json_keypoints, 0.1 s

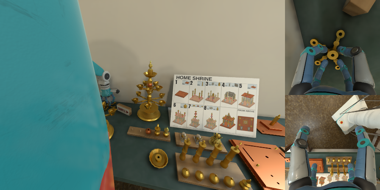R 275 -150 252, 0 0 -100, -8 100 0, 126, tips 0 -73 123, 72 0 123, 0 72 123, -72 0 123. L 199 728 26, 0 0 -100, 12 -99 0, 37, tips 0 25 123, 25 0 123, 0 -25 123, -25 0 123. Base. Head 60 28. Camera 121 79 421, 44 76 -47, 87 -50 0
{"right": {"points": [275.0, -150.2, 371.5, 281.6, -223.2, 251.7, 269.3, -77.6, 251.4], "thumb": [0.0, -72.5, 123.2], "index": [72.4, 0.0, 123.3], "middle": [0.0, 72.4, 123.3], "ring": [-72.4, 0.0, 123.3]}, "left": {"points": [199.4, 728.9, 146.1, 202.3, 700.2, 26.2, 195.5, 756.8, 26.0], "thumb": [0.0, 25.1, 122.8], "index": [25.4, 0.0, 122.9], "middle": [0.0, -25.3, 122.6], "ring": [-25.1, 0.0, 123.0]}, "base": [0.0, 0.0, 0.000], "head": [1.048, 0.492]}

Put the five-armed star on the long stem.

{"right": {"points": [274.9, -150.4, 371.4, 281.7, -223.4, 251.6, 269.3, -77.8, 251.2]}, "left": {"points": [198.5, 728.6, 140.1, 201.3, 700.1, 20.1, 194.5, 756.9, 20.1], "index": [25.5, 0.0, 122.9], "middle": [0.0, -25.5, 122.6], "ring": [-25.4, 0.0, 123.0]}, "base": [0.3, 0.0, 0.000]}
